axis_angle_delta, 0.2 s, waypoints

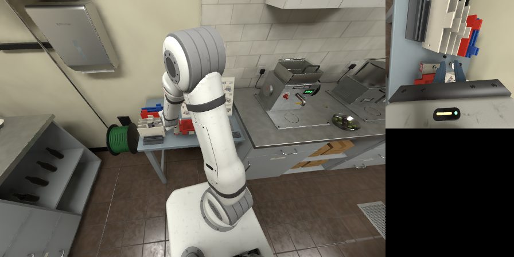R 572 177 1032, 67 17 -72, 68 24 69, 19. Base. Camera -2 132 1620, 62 -15 -77, -23 -97 0

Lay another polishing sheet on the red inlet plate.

position: 0.7 2.6 0.2; rotation: 0.38 0.86 -0.35 13.5
base: 0.0 0.0 0.0
